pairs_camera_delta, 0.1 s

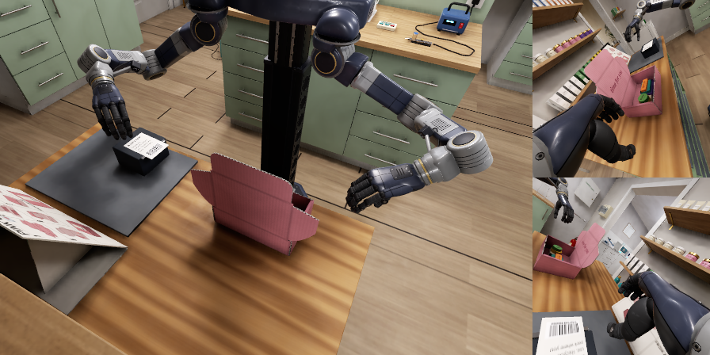R -386 -125 873, 22 92 31, 42 20 -89, 59, tips 15 10 124, 21 83 126, 4 84 126, -13 83 122, -28 86 109. L 238 56 759, -30 66 69, 95 17 25, 58, tips 15 -10 125, 21 -83 125, 4 -84 125, -13 -84 121, -28 -86 109. Base. Camera 1609, 4 -68 -73

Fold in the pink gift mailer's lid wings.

R: position x=+0 y=+0 z=+0 thumb thumb_x=+0 thumb_y=-1 thumb_z=+0 index index_x=+0 index_y=+0 index_z=+0 ring ring_x=+0 ring_y=+0 ring_z=+0 little little_x=+0 little_y=+0 little_z=+0 | L: position x=+0 y=+0 z=+0 rotation rx=+0.0 ry=-0.1 rz=+0.1 grip=-1 thumb thumb_x=+0 thumb_y=+0 thumb_z=+0 index index_x=+0 index_y=+0 index_z=+0 middle middle_x=+0 middle_y=+0 middle_z=+0 ring ring_x=+0 ring_y=+0 ring_z=+0 little little_x=+1 little_y=+0 little_z=+1 | base forward=-1 left=+27 turn_left=-0.1
